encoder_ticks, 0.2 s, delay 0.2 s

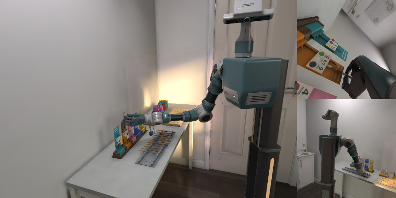R joints 8 25 -10 89 -22 7 -39, 663 -246 200, 92 -39 8, 38 92 11, 0, tips 17 35 106, 19 53 108, 6 43 70, -10 41 62, -22 39 56. Torso joints 792. Base. Camera 523 851 625, -3 -96 -26, -100 4 -5
2142,2334,1931,3065,1795,2123,1601,0,17,35,106,19,53,108,6,43,70,-10,41,62,-22,39,56,792,0,0,2048

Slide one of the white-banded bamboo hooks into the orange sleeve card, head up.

2137,2325,1937,3054,1792,2136,1594,0,18,38,105,19,51,108,6,43,70,-10,41,63,-21,39,56,792,0,0,2048
